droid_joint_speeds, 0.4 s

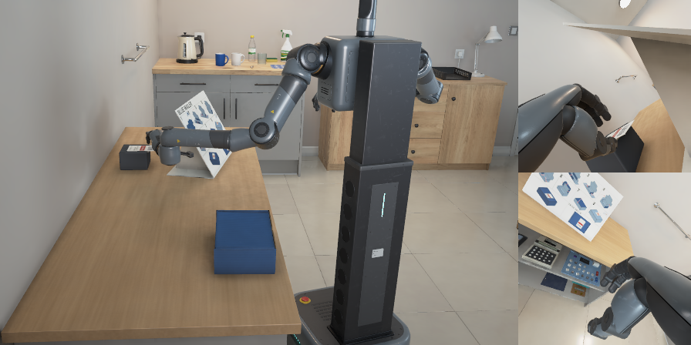R joints 25 51 -33 122 61 -66 -4, 517 -110 996, 1 1 -100, 54 84 2, 57, tips 17 10 124, 27 84 124, 6 84 124, -16 83 121. L joints -17 30 50 74 123 -50 -93, 394 681 913, 79 9 -61, -60 -6 -80, 29, tips 17 -24 124, 26 -69 125, 6 -69 124, -15 -70 121. Torso joints 739. Base. Camera -1596 999 1519, 88 -33 -34, -34 -94 3

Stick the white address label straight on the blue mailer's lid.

[0.00, 0.00, 0.00, 0.00, 0.00, 0.00, 0.00, 0.40, 0.000, 0.000, 0.000, 0.000, 0.000, 0.000, 0.000, 0.000, 0.000, 0.000, 0.000, 0.000, 0.17, -0.05, 0.08, -0.26, 0.06, -0.17, -0.24, 0.70, 0.000, 0.000, 0.000, 0.000, 0.000, 0.000, 0.000, 0.000, 0.000, 0.000, 0.000, 0.000, 0.001, 0.000, 0.000, 0.000]
